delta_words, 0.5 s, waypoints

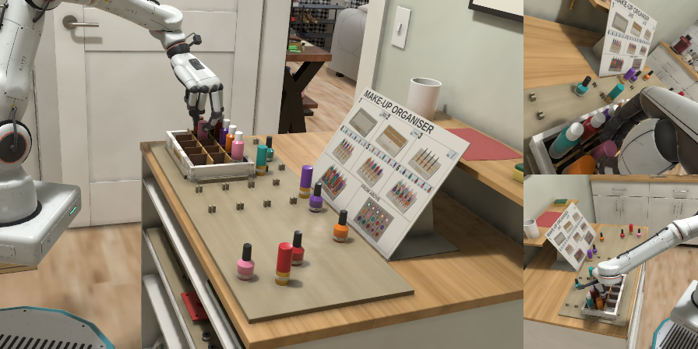R -120 559 1608, 1 100 -1, 78 -2 -62, 19, tips 21 46 176, 33 85 178, 9 87 178, -15 61 80, -31 59 72. Camera 668, 3 40 92, 100 -8 0

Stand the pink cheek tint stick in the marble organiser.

R left 1 down 4 close 15t501506498i500497499m500498499r500500500l501500500
